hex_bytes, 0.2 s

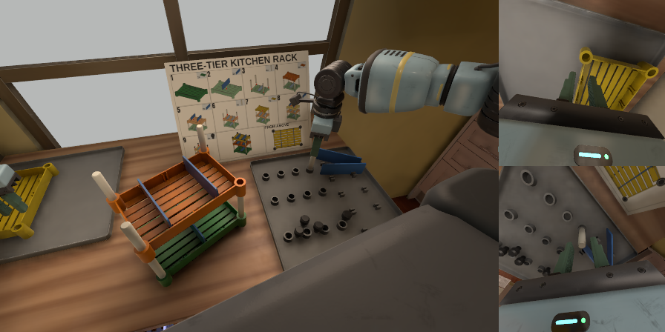R 195 444 511, 0 100 0, 33 0 95, 32. L -576 470 316, 0 100 1, -96 0 -27, 24. Base. Camera 546, 0 71 70, 100 0 0

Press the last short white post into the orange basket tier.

80080790F800800800B60800800800800800800C7B800800800
